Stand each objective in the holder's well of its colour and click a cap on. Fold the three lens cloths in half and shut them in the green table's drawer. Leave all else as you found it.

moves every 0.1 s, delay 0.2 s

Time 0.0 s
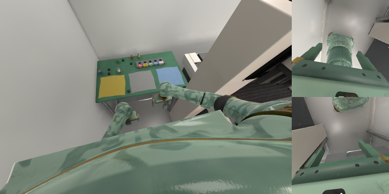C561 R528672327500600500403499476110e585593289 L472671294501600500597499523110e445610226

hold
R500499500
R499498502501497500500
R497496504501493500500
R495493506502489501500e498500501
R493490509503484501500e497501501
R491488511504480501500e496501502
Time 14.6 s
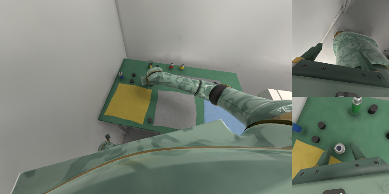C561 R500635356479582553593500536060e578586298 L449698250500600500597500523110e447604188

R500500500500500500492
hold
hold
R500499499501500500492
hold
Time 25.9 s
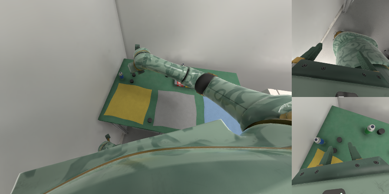C561 R481617365475582551590499545048e563580308 L449698250500600500597500523110e447604188

R451502504501491501500
R459505503500492501500
R472508502500494501500
R487511501
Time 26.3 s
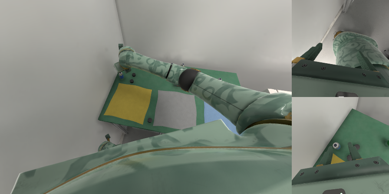C561 R459618367468582547582499557048e545575310 L449698250500600500597500523110e447604188

R498510500
R502506500
R501502500
R500500500500500500500
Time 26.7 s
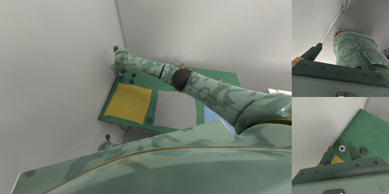C561 R454622367466582546580500560048e537574309 L449698250500600500597500523110e447604188

hold
R501500500
R501503500
R500506500
R500510501
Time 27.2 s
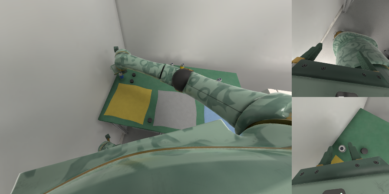C561 R454622368466582546580500560048e537574309 L449698250500600500597500523110e447604188

R500515501
R500518500500499500500
R500519500
R500517500
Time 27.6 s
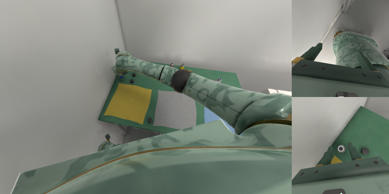C561 R454627368466582546580500560048e536575308 L449698250500600500597500523110e447604188

R500514500
R500509500
R501505500
hold
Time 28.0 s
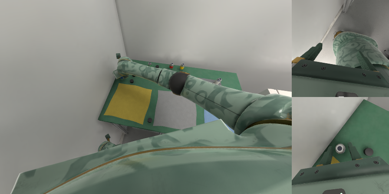C561 R454634368465582546579500561048e534576306 L449698250500600500597500523110e447604188

hold
hold
R500500500500500500492
hold
hold
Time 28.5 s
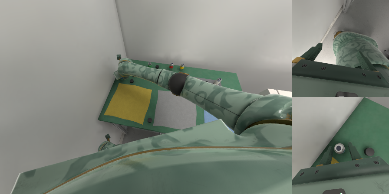C561 R454636368465582546579500561048e534576306 L449698250500600500597500523110e447604188

R500499500500500500492
hold
R500499499500500500492
hold
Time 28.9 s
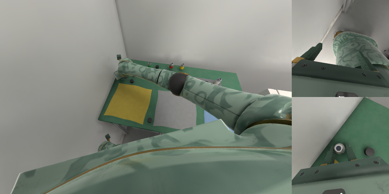C561 R454636368465582546579500561032e534576306 L449698250500600500597500523110e447604188

R500499500500500500492
hold
hold
hold
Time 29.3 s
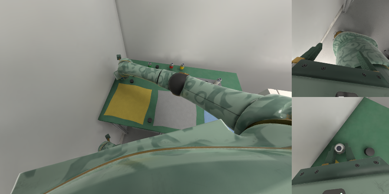C561 R454636368465582545579500561027e534576306 L449698250500600500597500523110e447604188

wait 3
R500499499
hold
hold
R500493500
R501486500
R502476499
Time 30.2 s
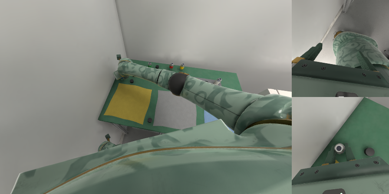C561 R454635368465582545579500561027e534576306 L449698250500600500597500523110e447604188

R506469499500501500500
R518471499500504500500
R532480498500507500500
R545491497500509500500
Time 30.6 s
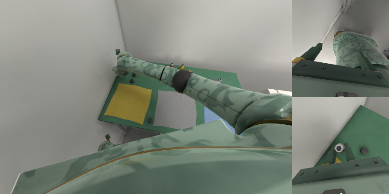C561 R456625368466582546580500560027e538575308 L449698250500600500597500523110e447604188

R553497496500511500500e544514496
R556500495500512500500e544514492
R556500496500512499500e543511491
R555500496500511499500
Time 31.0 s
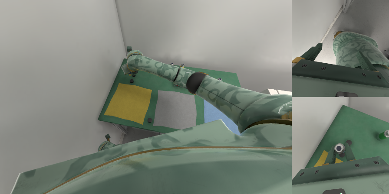C561 R475621366472582550587500548027e554579308 L449698250500600500597500523110e447604188

R555501496499511500500
R556500496499512500500
R556500495500512499500
R556500495500512499500
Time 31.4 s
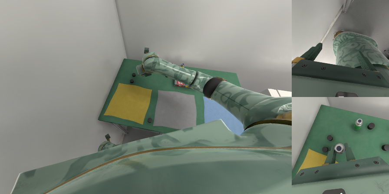C561 R497621364480582554594501534027e572582304 L449698250500600500597500523110e447604188

R556500495500512500500
R556500495500511500500
R557500495500511500500
R556500495500512499500
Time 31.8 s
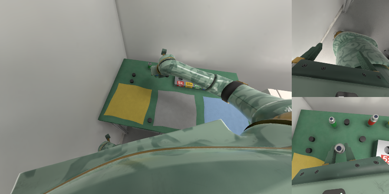C561 R520621362490582557598500518027e588581299 L449698250500600500597500523110e447604188

R556500495500512499500
R555500495500511500500
R556499495500511500500
R555499494500512500500
